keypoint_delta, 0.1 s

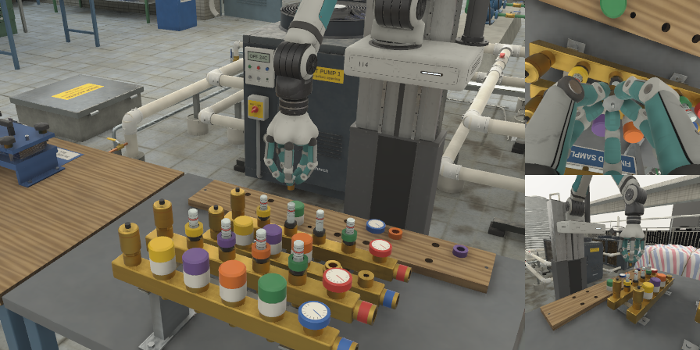R 62 514 1006, 0 100 0, 42 0 -91, 19, tips 0 -18 147, 17 -6 146, 10 14 147, -10 14 147, -17 -6 146. Base. Camera 712, 0 45 89, 100 0 0

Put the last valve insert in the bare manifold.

R521508451508501484495500511t500505497i494502497m495494496r505493496l507502496 B500500500
